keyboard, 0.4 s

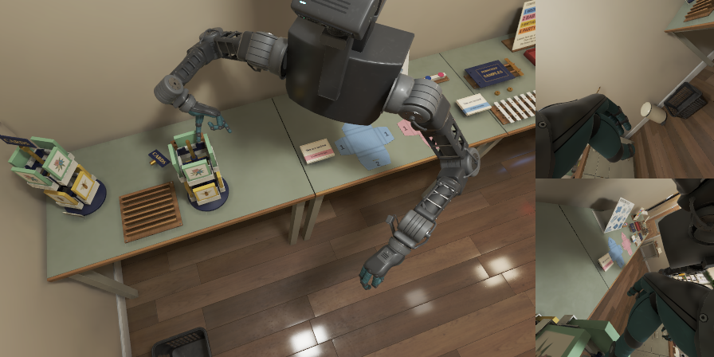R -208 946 689, 15 85 -50, 93 4 35, 72, tips 15 -12 123, 15 105 124, 6 44 75, -10 40 66. L 309 1031 186, 0 89 -46, 87 22 43, 24, tips 15 -27 125, 24 -66 126, 6 -66 125, -10 -40 66. Base. Camera 1311, -1 88 47, 100 1 0

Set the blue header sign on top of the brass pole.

R> a5 r25 s37 i2 e4 j1 x29 thumb 0 22 1 index 0 -19 1
